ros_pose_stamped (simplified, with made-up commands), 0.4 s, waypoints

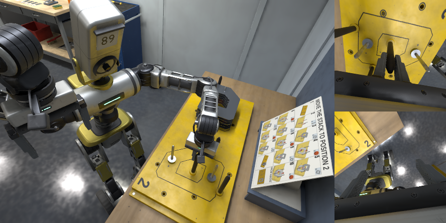R 332 -229 465, 0 0 -100, 0 -100 0, 110. L 480 142 151, -1 0 -100, -94 -35 1, 18. Base. Camera 675 -241 814, -50 50 -70, 68 73 4
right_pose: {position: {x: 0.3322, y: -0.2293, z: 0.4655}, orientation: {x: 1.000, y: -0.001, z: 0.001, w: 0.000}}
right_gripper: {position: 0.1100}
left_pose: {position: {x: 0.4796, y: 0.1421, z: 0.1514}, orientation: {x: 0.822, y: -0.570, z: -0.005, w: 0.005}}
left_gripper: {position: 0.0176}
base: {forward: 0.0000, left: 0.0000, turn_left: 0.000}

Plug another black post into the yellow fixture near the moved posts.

right_pose: {position: {x: 0.3316, y: -0.2293, z: 0.4655}, orientation: {x: 1.000, y: -0.001, z: 0.000, w: 0.000}}
left_pose: {position: {x: 0.5402, y: 0.0847, z: 0.1514}, orientation: {x: 0.821, y: -0.571, z: -0.002, w: 0.003}}
left_gripper: {position: 0.0000}
